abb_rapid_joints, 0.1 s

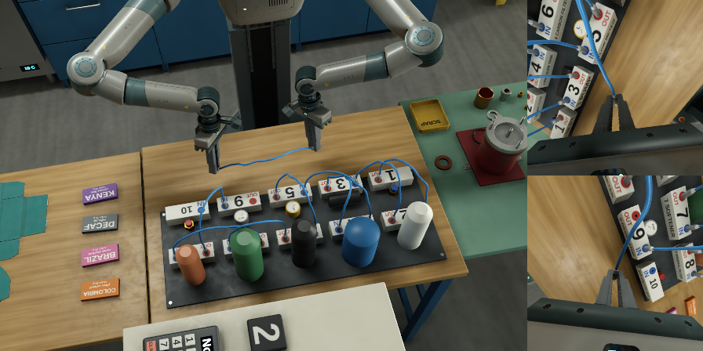R joints 80 49 -106 125 57 -77 25, 520 -246 899, 23 -7 -97, 83 -51 23, 12. L joints 84 25 -110 122 61 -80 49, 499 86 901, 21 7 -98, -79 -57 -21, 12. Torso joints 794. Base. Camera 1494 -179 2326, -54 5 -84, 17 98 -5
T_ROB_R: MoveAbsJ [80.2,48.6,-105.7,125.3,56.6,-77.5,24.9], vmax, fine, tool0;
T_ROB_R: g_MoveTo 11.9;
T_ROB_L: MoveAbsJ [84.4,24.7,-110.5,122.0,61.4,-80.0,48.7], vmax, fine, tool0;
T_ROB_L: g_MoveTo 11.8;
Set_torso [794.1];
Set_base [0.0,0.0,0.0];

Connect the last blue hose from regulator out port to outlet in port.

T_ROB_R: MoveAbsJ [78.0,57.7,-102.7,126.3,51.3,-66.7,27.0], vmax, fine, tool0;
T_ROB_R: g_MoveTo 0.0;
T_ROB_L: MoveAbsJ [81.9,22.3,-107.0,121.2,52.3,-78.1,58.6], vmax, fine, tool0;
T_ROB_L: g_MoveTo 0.3;
Set_base [0.2,0.0,0.0];
